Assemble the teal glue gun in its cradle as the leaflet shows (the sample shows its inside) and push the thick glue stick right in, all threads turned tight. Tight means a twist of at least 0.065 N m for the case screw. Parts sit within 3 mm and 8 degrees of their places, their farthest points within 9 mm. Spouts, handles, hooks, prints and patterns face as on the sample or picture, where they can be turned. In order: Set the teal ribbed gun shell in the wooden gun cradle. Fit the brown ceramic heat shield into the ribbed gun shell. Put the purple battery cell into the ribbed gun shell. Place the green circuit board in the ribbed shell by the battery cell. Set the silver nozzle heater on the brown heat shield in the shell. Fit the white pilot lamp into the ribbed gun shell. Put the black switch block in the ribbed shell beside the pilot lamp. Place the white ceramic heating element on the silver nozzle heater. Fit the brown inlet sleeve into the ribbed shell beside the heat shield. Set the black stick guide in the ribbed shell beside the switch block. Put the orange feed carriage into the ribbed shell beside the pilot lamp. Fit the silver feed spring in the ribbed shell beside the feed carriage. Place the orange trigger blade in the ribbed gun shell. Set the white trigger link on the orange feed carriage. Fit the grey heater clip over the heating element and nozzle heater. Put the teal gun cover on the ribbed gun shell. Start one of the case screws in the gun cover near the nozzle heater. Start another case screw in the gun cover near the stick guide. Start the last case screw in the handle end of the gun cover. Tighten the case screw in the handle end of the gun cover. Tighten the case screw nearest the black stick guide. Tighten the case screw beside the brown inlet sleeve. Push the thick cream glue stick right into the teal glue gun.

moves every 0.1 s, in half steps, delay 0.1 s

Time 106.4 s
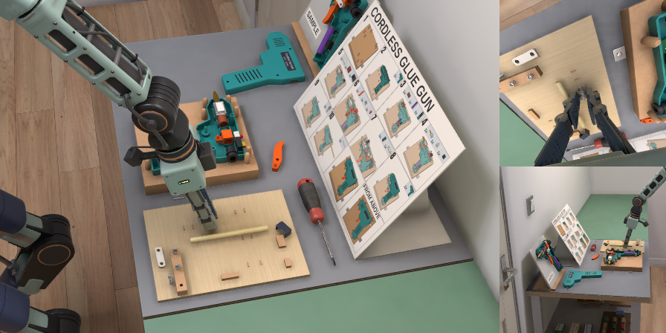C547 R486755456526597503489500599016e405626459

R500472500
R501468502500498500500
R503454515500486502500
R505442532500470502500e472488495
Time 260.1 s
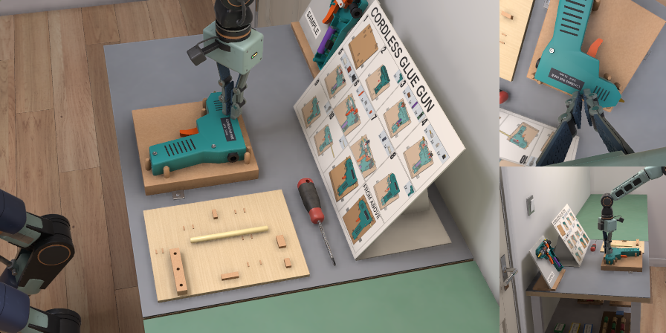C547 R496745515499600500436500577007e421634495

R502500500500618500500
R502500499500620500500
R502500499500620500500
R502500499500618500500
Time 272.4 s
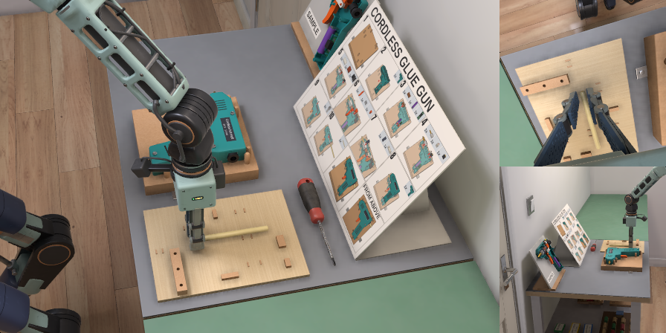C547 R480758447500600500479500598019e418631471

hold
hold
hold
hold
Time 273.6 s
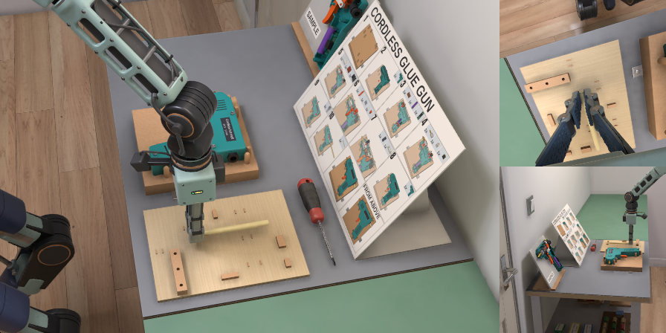C547 R480752447500600500479500598009e415629472

R500460500
R500458500
R502458500500496500500
R516472504500472500500
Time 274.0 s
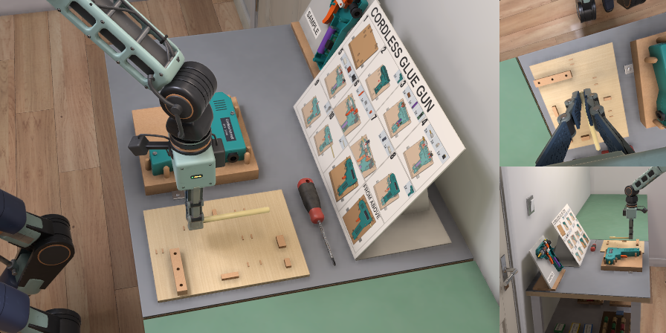C547 R481743447500600500478500597009e411626473

R529486509500446500500
R540494514500426500500
R546494515500414500500
R546496515500410500500
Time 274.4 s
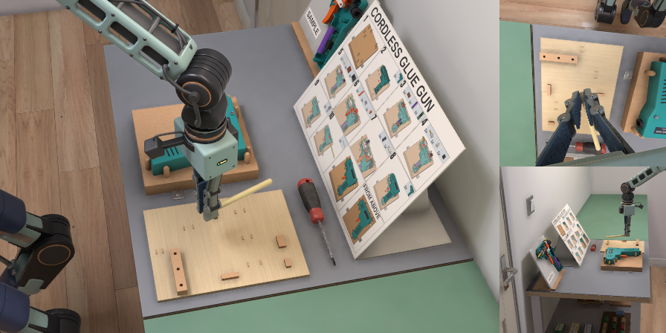C547 R488740449499600500432500574009e414629470

R546500515500408500500
R542504514500408498500
R542512514500410498500
R540526514500420500500
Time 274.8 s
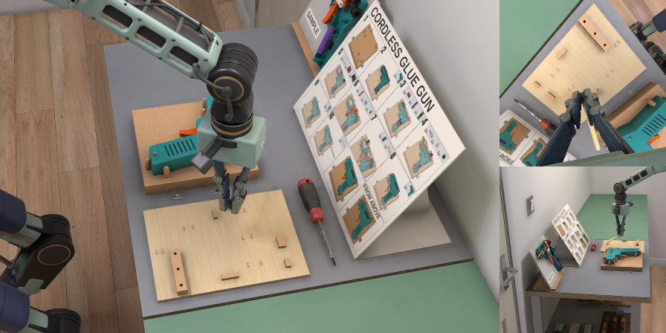C547 R498741452499600500401500513009e420634466

R538540513500434500500
R527542508500460498500
R515532506500484498500
R505518503500494498500
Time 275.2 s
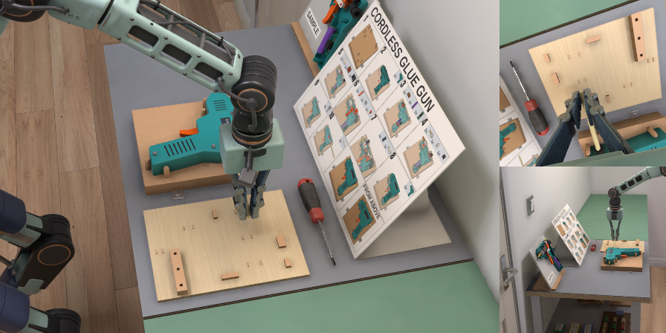C547 R504749454499600500402499480009e426640463

hold
hold
R500498500
R500500502
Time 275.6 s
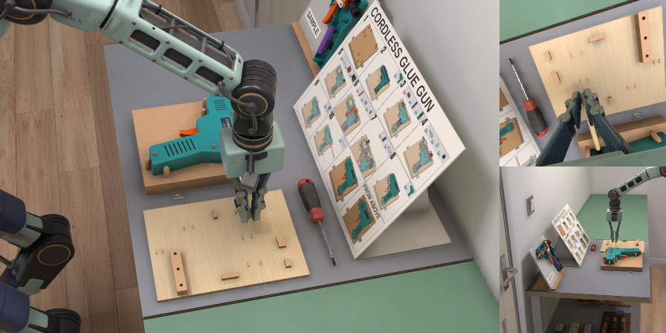C547 R504750454500600500402500479009e426640463

R498500508
R497500514
R496498516
R497500514
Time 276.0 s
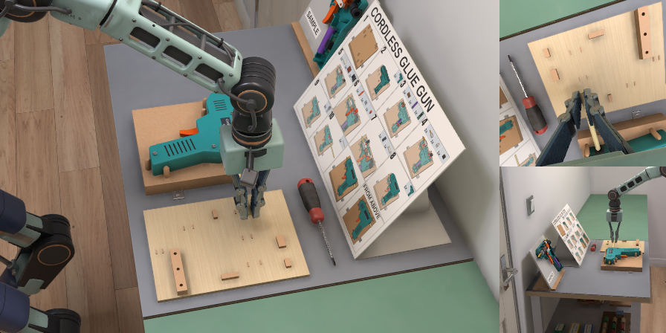C547 R504750457500600500402500479009e426639464

R498500508
hold
hold
R497500514
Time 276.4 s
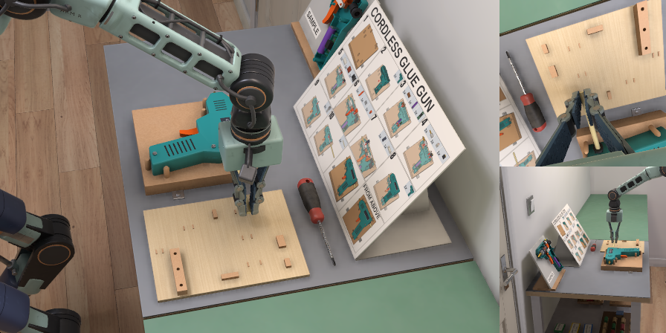C547 R504750458500600500402500479009e426639465

R493500529
R493498537
R493498537
R491500537
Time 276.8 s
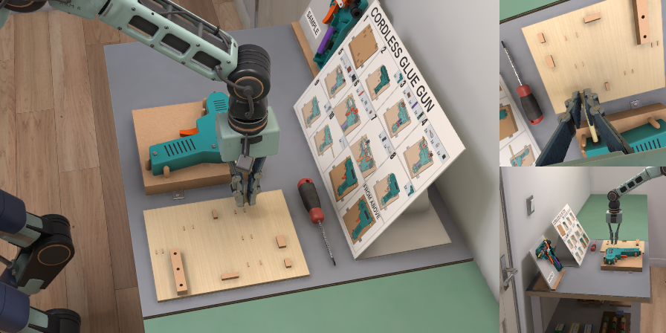C547 R502750465500600500402500479009e425638468

R491502537
R491500537
R493498537
R493500539
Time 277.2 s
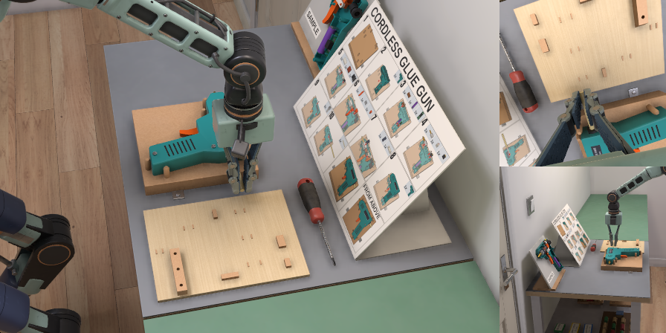C547 R500750473500600500402500479009e424636471

R493500537
R491500537
R492500535
R493500527
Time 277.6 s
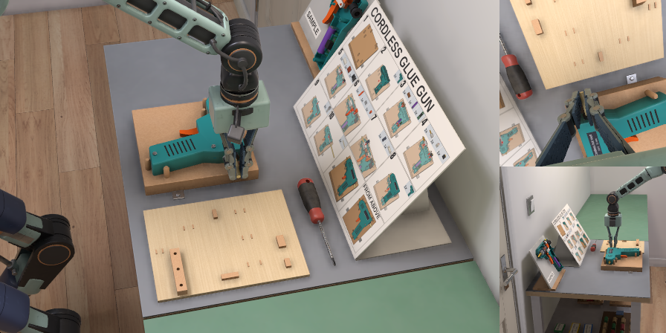C547 R499750481500600500402500479009e423635475

R495500519
R496500516
R496500516
hold
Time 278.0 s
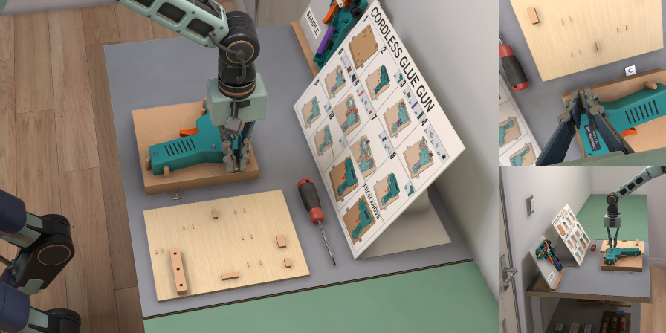C547 R498750485500600500402500479009e423634476

hold
hold
hold
hold
R500500500500500500510
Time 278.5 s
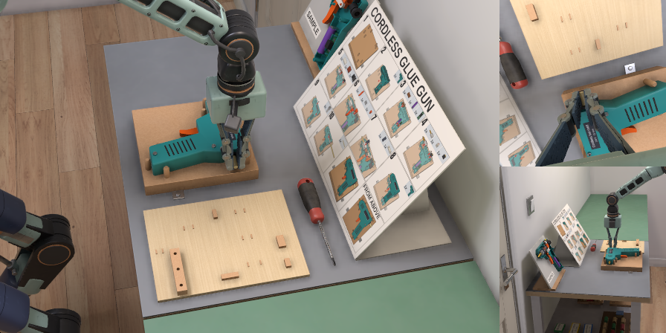C547 R498750485500600500402500479009e423634476

R500500500500500500504
hold
hold
R500498500
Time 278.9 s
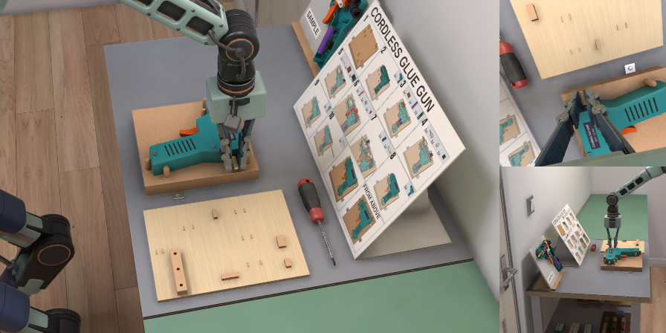C547 R498750485500600500402500479013e423634476

R500484500
R500470500
R500458500
R498450500
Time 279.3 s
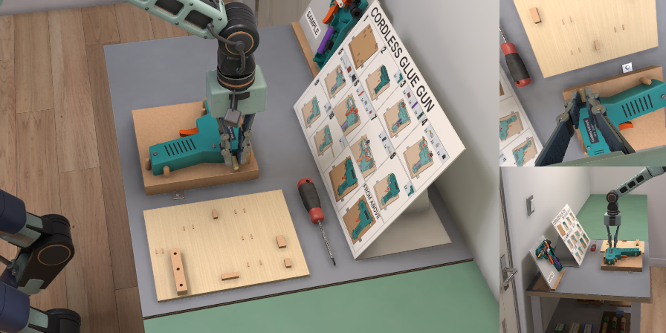C547 R498744485500600500402500479013e421632477

R487444503
R473440508500500500540
R463434510500500500540
R458434511500500502540
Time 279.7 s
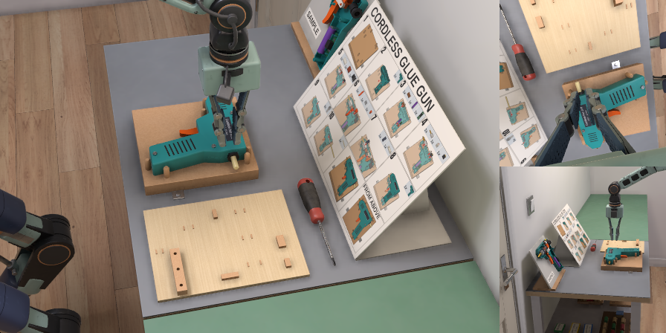C547 R493731487501600500402501479023e412626478

R465448508500500502540
R478466507500500502534
R489484504
hold
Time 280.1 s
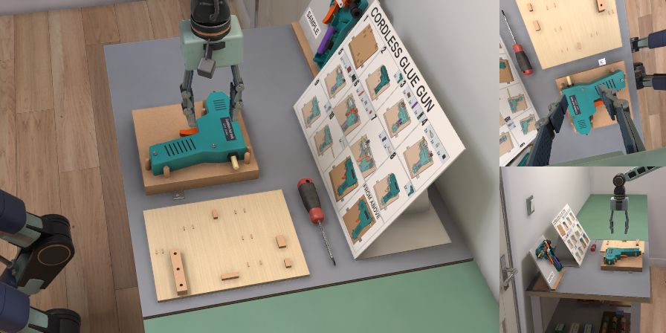C547 R487722488500600500402500479069e405622479

R500500500
hold
hold
hold
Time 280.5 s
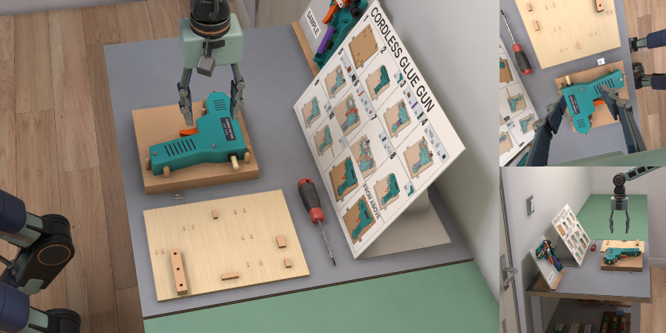C547 R487722488499600500402499479070e405622479

hold
hold
hold
hold
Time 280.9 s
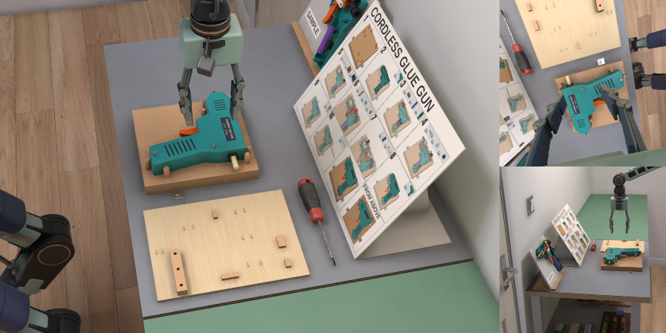C547 R487722488499600500402499479070e405622479

done
